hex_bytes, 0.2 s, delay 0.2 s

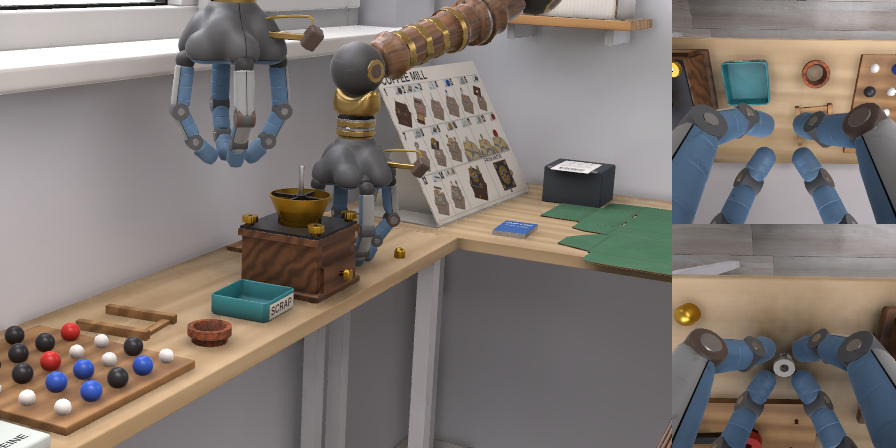R 41 439 1688, 1 100 0, -95 1 -32, 29, tips 0 -24 179, 24 0 179, 0 24 179, -24 -1 179. L -121 232 1365, 0 100 0, 32 0 -95, 31, tips 0 25 178, 25 0 178, 0 -25 179, -25 0 179. Camera 461, 1 23 97, 100 -4 0

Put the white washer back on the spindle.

800800800800800800E9F8008008007EC8008028008008008147F5802800800800800800800D78800800800800800800800800800800800800
